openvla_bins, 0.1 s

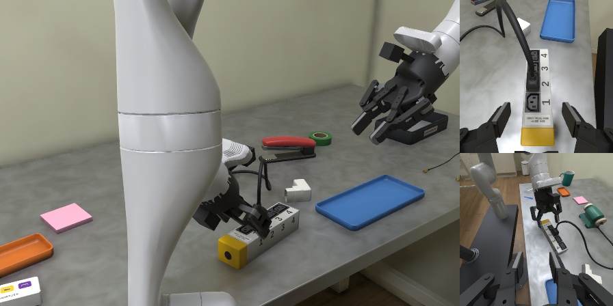R 242 -44 887, -68 73 -4, -44 -36 82, 42. L 23 121 915, 40 54 74, 76 26 -60, 78. Camera 546, 0 -92 -40

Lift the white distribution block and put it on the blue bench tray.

128 128 128 128 128 128 125 131 132 134 128 128 128 210
